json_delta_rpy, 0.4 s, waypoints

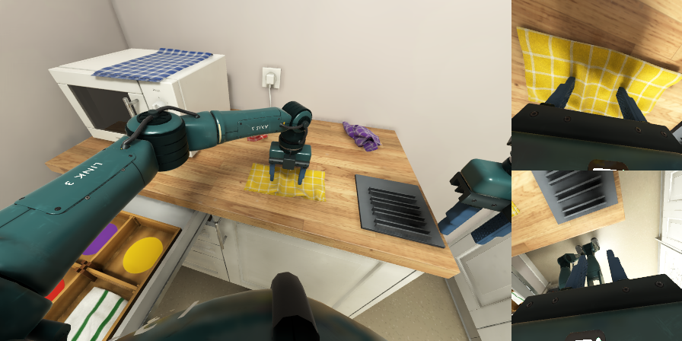R 322 -303 302, 0 0 -100, -23 -97 0, 36. L 548 -22 164, 1 0 -100, -4 -100 0, 76. Base. Head 8 42. Camera 111 12 583, 74 10 -67, 14 -99 0

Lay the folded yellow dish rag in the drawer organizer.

{"right": {"position": {"x": 0.5, "y": 0.0, "z": -0.2}}, "left": {"position": {"x": 0.0, "y": 1.0, "z": -4.5}, "rotation": {"roll": 0.2, "pitch": 0.5, "yaw": 0.0}, "grip": 0.68}, "base": {"forward": 0.2, "left": -0.2, "turn_left": 0.0}, "head": {"pan": 0.1, "tilt": -0.1}}
